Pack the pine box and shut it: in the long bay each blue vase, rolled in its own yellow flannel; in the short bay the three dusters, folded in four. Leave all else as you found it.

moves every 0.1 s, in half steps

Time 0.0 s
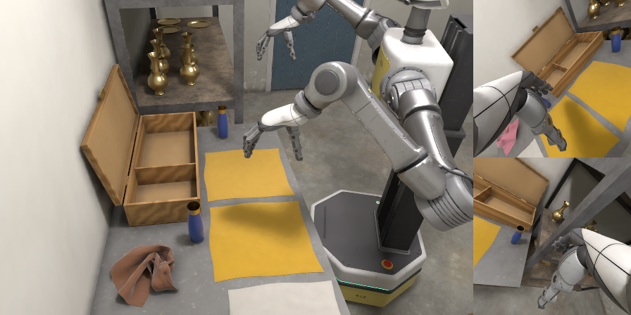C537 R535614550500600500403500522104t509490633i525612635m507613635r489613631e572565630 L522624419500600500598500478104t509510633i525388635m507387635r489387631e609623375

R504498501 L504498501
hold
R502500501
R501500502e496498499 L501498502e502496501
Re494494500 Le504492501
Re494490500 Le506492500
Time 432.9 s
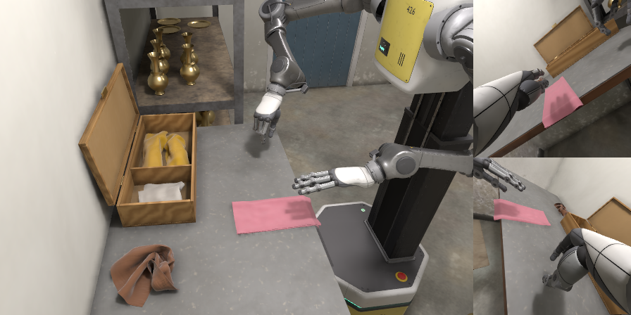C537 R525664493497600493443493418021t514525634i516577635m507547580r489543572e537591603 L561674428454588495588547510039t531395601i529345605m505334610r481343605e693644437

L486500498498498512500
L494500498
L500500500499500502500
hold
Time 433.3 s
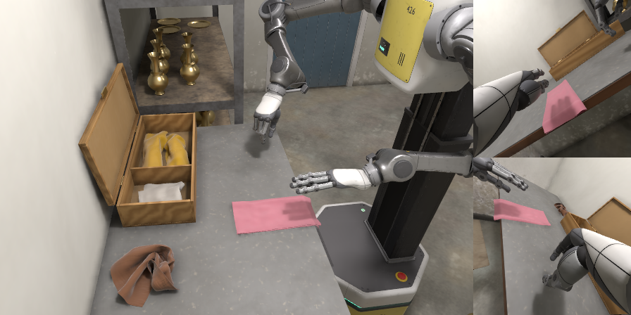C537 R525664493497600493443493418021t514525634i516577635m507547580r489543572e537591602 L558674428449586494585552511039t531395601i529345605m505334610r481343605e692645440

hold
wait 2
Lt499503503i499502502m500501501
Lt495523520i496511511m499525519r501509508
Lt487559535i491525522m499576523r503553525
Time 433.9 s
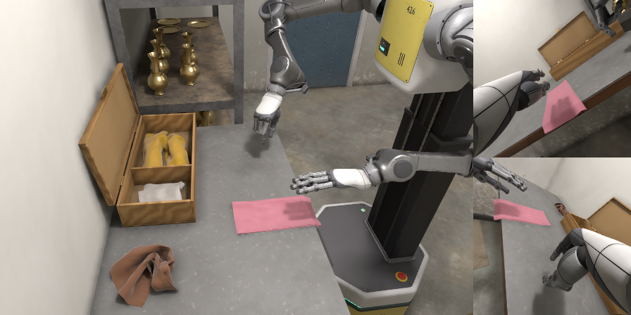C537 R525664493497600493443493418021t514525634i516577635m507547580r489543572e537591603 L558674428449586494585552510041t528406612i526351611m504348622r481349611e692645440

Lt482594531i490535525m501609489r506599504
Lt484593514i492527517m502590456r507599462
Li496521510m503544452r506560443
Lt495531495r503517458
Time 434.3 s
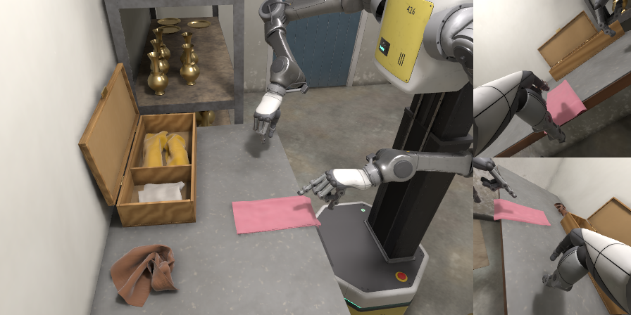C537 R525664493497600493443493418021t514525634i516577635m507547580r489543572e537591603 L558674428449586494585552510069t510504635i517385633m506452588r489456579e692645440

Lm501503492
Lm501500494
L501500498t501495500i500503501
L501502498t502491501i500506501
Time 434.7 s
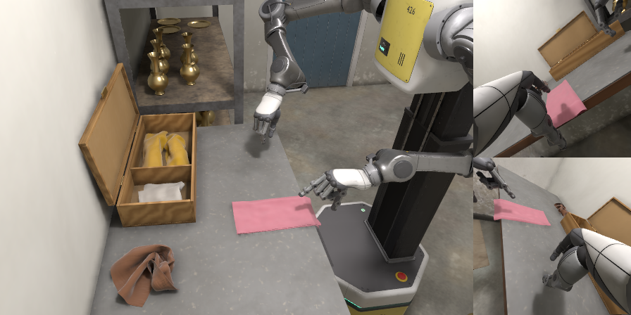C537 R525664493497600493443493418021t514525634i516577635m507547580r489543572e537591603 L558674428449586494585552510070t509507634i516389635m507453581r489457572e692645440

L500508500499500502500t502488501i500509501
L498512499t502489500i500511500
L496518499501500502500t502490500i500510500
L496520501501500504500t501496500i500509500
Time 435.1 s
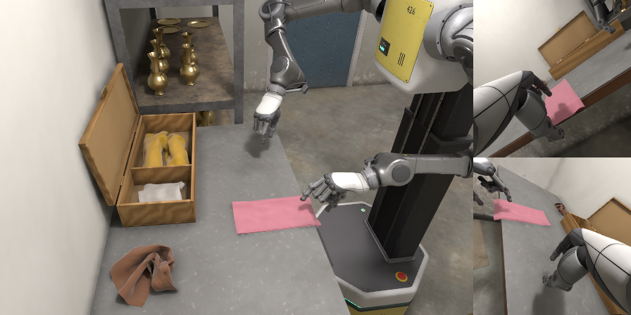C537 R525664493497600493443493418021t514525634i516577635m507547580r489543572e537591603 L557678428447585494584553511050t511493634i517403635m507452580r489457572e691645441

L494520500499500504500t501496500i500504500
L492520500499500504500
L490520499t500490500i500507500m500501498r500500498
L490518499501500504500t500499500i500502500m500501500r500499500
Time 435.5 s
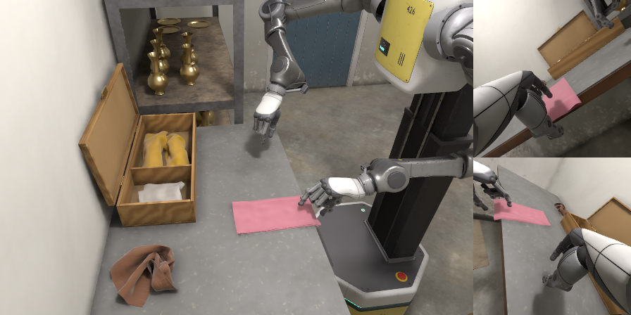C537 R525664493497600493443493418021t514525634i516577635m507547580r489543572e537591602 L555682428445583493583555510041t512488634i517409636m507453579r489457571e689647445

L489516501t500495500i500507500m500500499r500500499
L487516502t499504500i499497500m500500501r500500501
L484514499i500498500
L482508499
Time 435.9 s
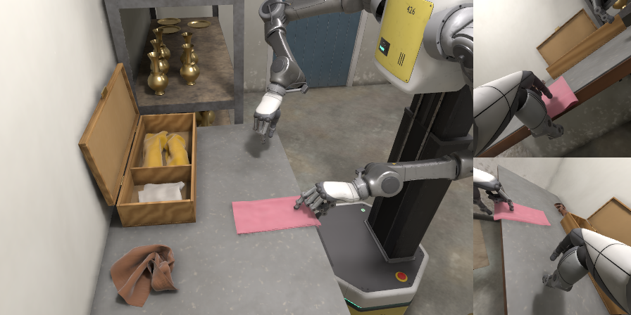C537 R525664493497600493443493418021t514525634i516577635m507547580r489543572e537591602 L551686428444583494582556510043t512490634i516408636m507453580r489457571e685648446

L482502499
L484500497
L486500498
L492500498
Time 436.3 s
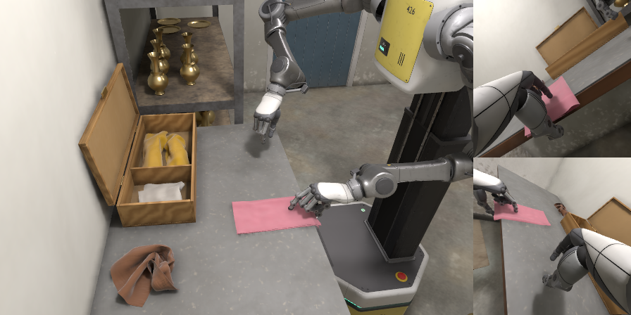C537 R525664493497600493443493418021t514525634i516577635m507547580r489543572e537591603 L548686427444583494582556510044t512491634i517408636m507453580r489457571e682650445

L496500499
L500498500
hold
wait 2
L504492499t500499500i500503500
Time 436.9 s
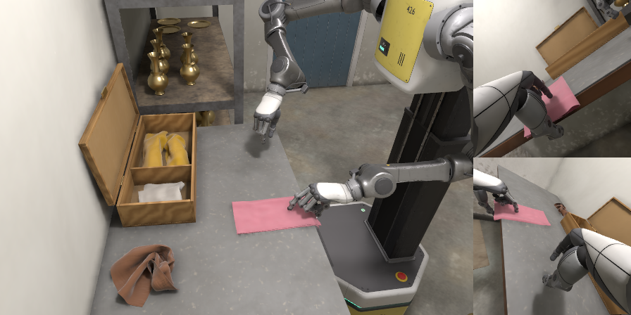C537 R525664493497600493443493418021t514525634i516577635m507547580r489543572e537591603 L547686427444583494582556510044t512491634i517408636m507453580r489457571e681651445

L507488498t501498500i500504500
L507488498i500505500
L507492498t501498500i500505500
L506494500t501498500i500505500
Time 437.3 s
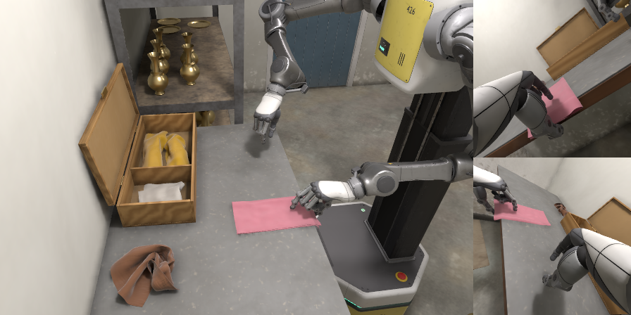C537 R525664493497600493443493418021t514525634i516577635m507547580r489543572e537591603 L548684427444583494582556510040t512489634i517413636m507453580r489457571e682650444

L506494500i499505500
L506494500t500498500i499505500
L506496500t501497500i500505500
L506496500i500506500
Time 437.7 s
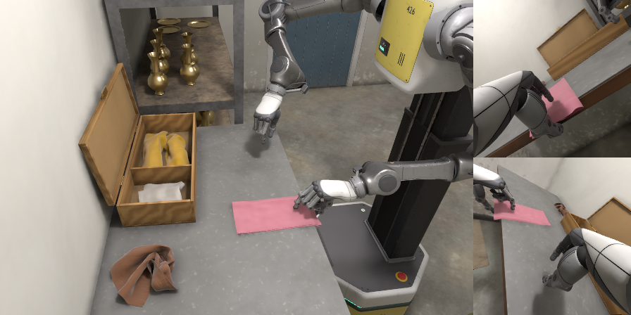C537 R525664493497600493443493418021t514525634i516577635m507547580r489543572e537591603 L549683427444583494582556510035t512487634i516418636m507453580r489457571e683650444

L506494500t500497500i500506500
L506494500t500497500i500506500
L506494500t500496500i500506500
L506494500t501496500i500506500
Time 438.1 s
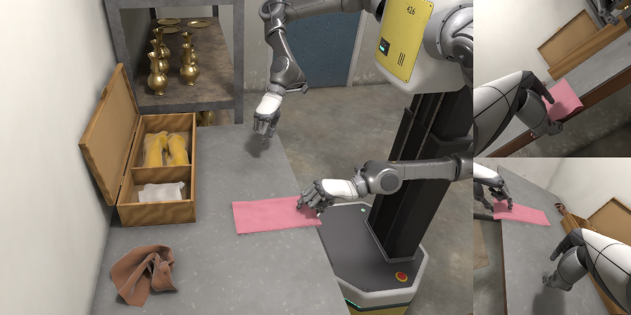C537 R525664493497600493443493418021t514525634i516577635m507547580r489543572e537591603 L551682427444583494582556510027t513483634i516426636m507453580r489457571e685649444

L506494500t501495500i500506500
L506494500t501495500i501506500
L506496500t501495500i501506500
L506496500t501495500i501506500
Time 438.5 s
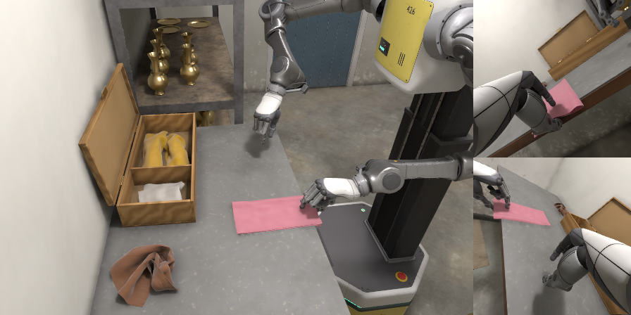C537 R525664493497600493443493418021t514525634i516577635m507547580r489543572e537591603 L552681427444583494582556510018t514477634i517433636m507453580r489457571e686648444

L506494500t501495500i500506500
L506496500t501495500i501506500
L506500500t501495500i501506500
L506502500t501495500i501506499
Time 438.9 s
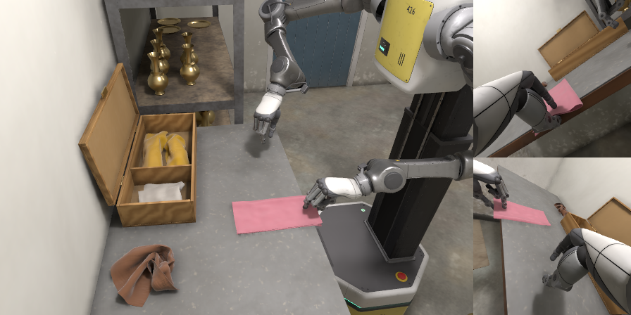C537 R525664493497600493443493418021t514525634i516577635m507547580r489543572e537591603 L553681427444583494582556510009t515472634i518440636m507453580r489457571e687648444

L506502500t501495500i501506499
L506502500t501495500i500505499
L506502500t501495500i500504499
L506504500t501495500
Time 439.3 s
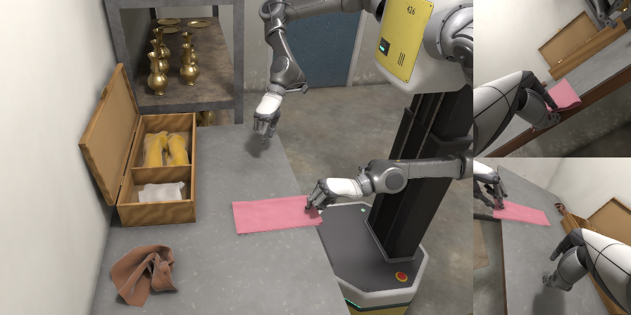C537 R525664493497600493443493418021t514525634i516577635m507547580r489543572e537591603 L554681427444583494582556510002t516466634i518444636m507453580r489457571e687647444

L506504500t501495500i500501500
L504502499t501494500
L502498499t501494500
Lt501494500
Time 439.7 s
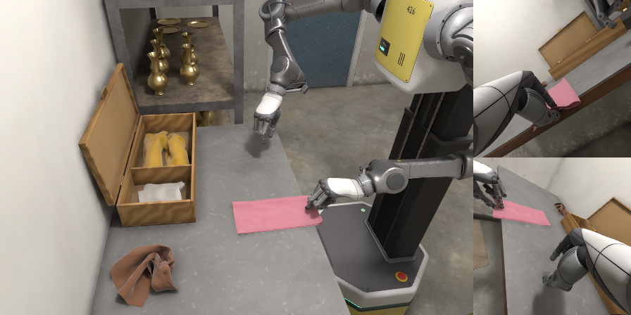C537 R525664493497600493443493418021t514525634i516577635m507547580r489543572e537591603 L554681427444583494582556510000t516462635i517441636m507453580r489457571e688647444

L502496499t501494500
Lt501493499
L502496501t501493499
Lt501493499
